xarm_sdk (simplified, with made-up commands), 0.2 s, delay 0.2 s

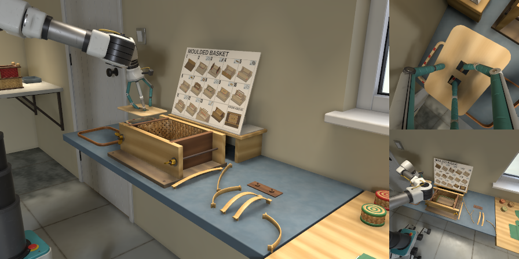R 649 -132 122, 27 0 -96, -96 5 -27, 53, tips 0 -34 199, 28 18 200, -27 18 200. Base. Camera -348 -1384 483, 70 65 -28, 68 -73 0
arm.set_servo_cartesian([648.6, -132.4, 122.1, -164.3, 0.7, -92.9])
arm.set_gripper_position(260)
arm.move_thumb(0.0, -34.1, 199.3)
arm.move_index(27.5, 17.8, 199.5)
arm.move_middle(-27.3, 17.8, 199.5)
base.move(0.0, 0.0, 0.0)

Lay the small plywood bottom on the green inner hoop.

arm.set_servo_cartesian([578.1, -211.3, 170.0, -166.3, 1.3, -93.8])
arm.set_gripper_position(335)
arm.move_thumb(0.0, -34.4, 199.3)
arm.move_index(40.6, 17.6, 200.5)
arm.move_middle(-41.3, 17.5, 200.5)
base.move(0.1, 0.1, 0.0)
